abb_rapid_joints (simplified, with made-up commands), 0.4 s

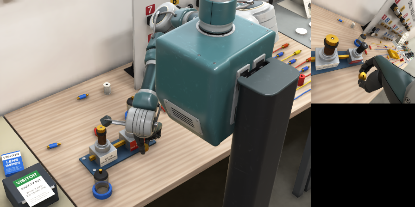R joints 69 10 -128 115 -133 103 -5, 309 -31 86, -1 -1 -100, 60 -80 0, 18, tips 13 30 124, 23 62 125, 6 65 125, -10 43 56, -22 42 51. Torso joints 858. Base. Camera -480 708 1136, 55 -55 -63, -71 -71 1
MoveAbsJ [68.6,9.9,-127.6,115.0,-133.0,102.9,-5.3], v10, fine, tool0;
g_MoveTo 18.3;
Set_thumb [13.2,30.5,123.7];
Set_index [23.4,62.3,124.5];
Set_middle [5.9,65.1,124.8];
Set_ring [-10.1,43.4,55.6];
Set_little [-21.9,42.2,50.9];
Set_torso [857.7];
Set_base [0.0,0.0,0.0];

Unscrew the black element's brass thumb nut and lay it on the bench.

MoveAbsJ [62.1,8.1,-127.9,105.4,-133.3,100.3,-2.0], v150, fine, tool0;
g_MoveTo 3.4;
Set_thumb [14.4,42.1,120.6];
Set_index [22.7,58.9,123.6];
Set_middle [5.7,57.0,121.9];
Set_ring [-10.2,43.7,55.4];
Set_little [-21.5,42.2,50.9];
Set_base [0.0,-0.1,0.0];
